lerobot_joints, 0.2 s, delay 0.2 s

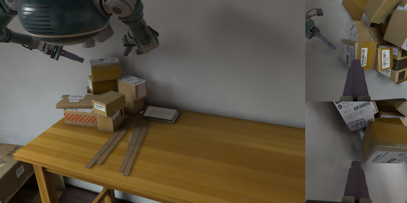R joints 39 3 -40 68 40 -54 -9, 474 51 278, 44 55 -71, -69 71 13, 0. L joints 0 59 -24 83 132 -46 3, 349 229 269, 47 -75 -47, -39 30 -87, 0. Torso joints 738. Camera -853 -674 739, 82 37 -44, 39 -92 -4
{"right_j1.pos": 39.2, "right_j2.pos": 3.0, "right_j3.pos": -40.1, "right_j4.pos": 67.5, "right_j5.pos": 40.4, "right_j6.pos": -54.3, "right_j7.pos": -9.4, "right_grip.pos": 0, "left_j1.pos": -0.1, "left_j2.pos": 59.5, "left_j3.pos": -23.8, "left_j4.pos": 83.5, "left_j5.pos": 132.4, "left_j6.pos": -45.9, "left_j7.pos": 3.2, "left_grip.pos": 0, "t1.pos": 738.3}

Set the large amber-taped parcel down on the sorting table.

{"right_j1.pos": 36.5, "right_j2.pos": 1.1, "right_j3.pos": -41.1, "right_j4.pos": 63.7, "right_j5.pos": 38.1, "right_j6.pos": -49.3, "right_j7.pos": -9.2, "right_grip.pos": 0, "left_j1.pos": 5.9, "left_j2.pos": 52.5, "left_j3.pos": -26.3, "left_j4.pos": 71.6, "left_j5.pos": 130.0, "left_j6.pos": -52.4, "left_j7.pos": -2.2, "left_grip.pos": 1, "t1.pos": 738.3}
